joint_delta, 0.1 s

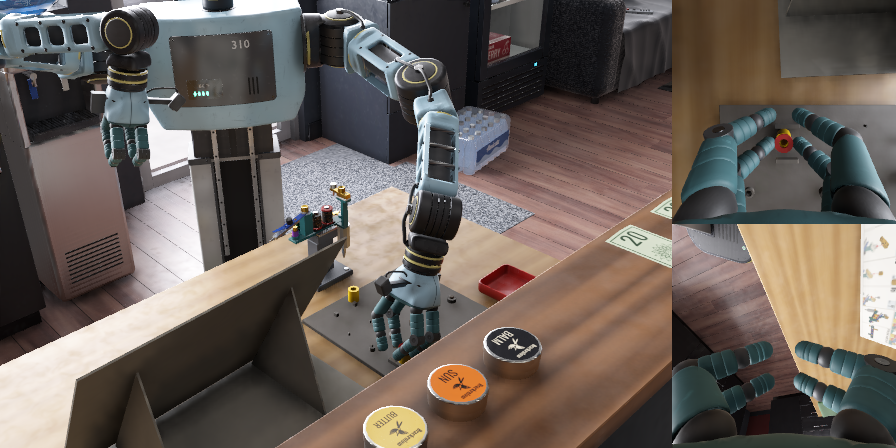R joints 117 41 -96 109 -75 104 -129, 429 -172 1120, 5 -20 -98, 96 26 0, 18, tips 19 -17 109, 19 17 109, -19 17 109, -19 -17 109. L joints 84 30 -107 46 -64 58 -138, 651 234 871, 18 -28 -94, -84 -55 0, 16, tips 19 16 130, 19 -16 130, -19 -18 131, -19 18 131. Torso joints 713. Base. Camera 1593 21 1639, -86 11 -49, 14 99 -3

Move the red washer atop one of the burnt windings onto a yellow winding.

Rt500500500i500500500m500500500r500500500 L492493501489500495495504t500503501i500497500m500499500r500500499
